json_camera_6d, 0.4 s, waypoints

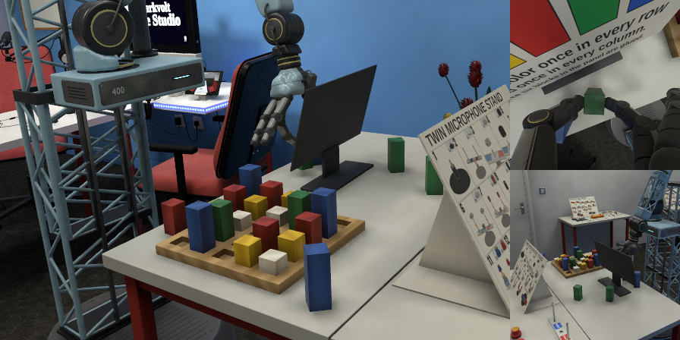R 122 -89 1519, 18 98 10, -89 20 -40, 30, tips 0 -29 175, 30 121 160, 0 24 177, -30 121 160. Camera 1302, -7 -95 -31
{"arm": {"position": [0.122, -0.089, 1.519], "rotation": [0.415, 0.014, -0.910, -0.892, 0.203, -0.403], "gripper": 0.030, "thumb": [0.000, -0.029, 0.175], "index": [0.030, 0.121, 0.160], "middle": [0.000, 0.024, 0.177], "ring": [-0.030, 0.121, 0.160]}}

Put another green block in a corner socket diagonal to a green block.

{"arm": {"position": [0.084, -0.132, 1.451], "rotation": [0.464, -0.005, -0.886, -0.867, 0.200, -0.456], "gripper": 0.015, "thumb": [0.000, -0.006, 0.167], "index": [0.030, 0.108, 0.169], "middle": [0.000, -0.008, 0.163], "ring": [-0.030, 0.109, 0.169]}}
